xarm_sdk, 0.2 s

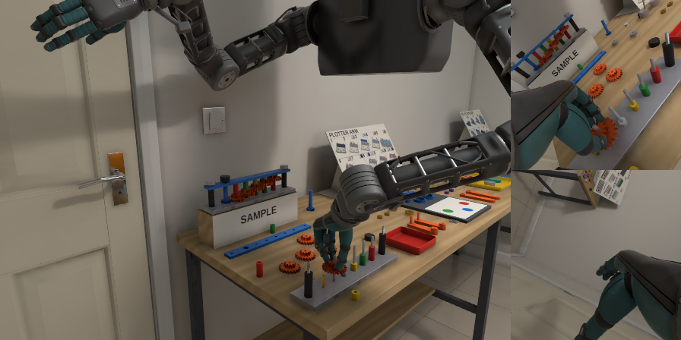R 744 -135 534, 53 -72 -44, 75 64 -15, 96, tips 15 -12 123, 21 106 124, 4 106 125, -13 107 122. L 325 129 66, 0 0 -100, 34 94 0, 21, tips 15 -27 124, 24 -64 126, 6 -62 125, -10 -43 56. Base. Camera 923 579 451, -62 -75 -23, -77 64 -2
right.set_servo_cartesian([744.4, -135.3, 534.2, -161.3, 62.1, 147.1])
right.set_gripper_position(850)
right.move_thumb(15.0, -12.0, 123.1)
right.move_index(21.1, 105.6, 124.2)
right.move_middle(3.9, 106.3, 125.3)
right.move_ring(-12.5, 106.7, 121.6)
left.set_servo_cartesian([324.7, 128.7, 65.6, -179.8, 0.1, 160.3])
left.set_gripper_position(184)
left.move_thumb(14.8, -27.4, 124.0)
left.move_index(23.7, -64.0, 126.0)
left.move_middle(6.3, -62.3, 125.1)
left.move_ring(-9.9, -43.2, 55.7)
base.move(0.0, 0.0, 0.0)

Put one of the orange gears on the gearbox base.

right.set_servo_cartesian([744.5, -135.0, 534.1, -161.3, 62.1, 147.1])
left.set_servo_cartesian([324.1, 129.7, 45.7, -179.9, 0.2, 160.3])
left.set_gripper_position(54)
left.move_thumb(15.6, -36.9, 121.7)
left.move_index(23.2, -57.3, 124.3)
left.move_middle(6.3, -60.4, 124.4)
left.move_ring(-9.9, -43.2, 55.8)
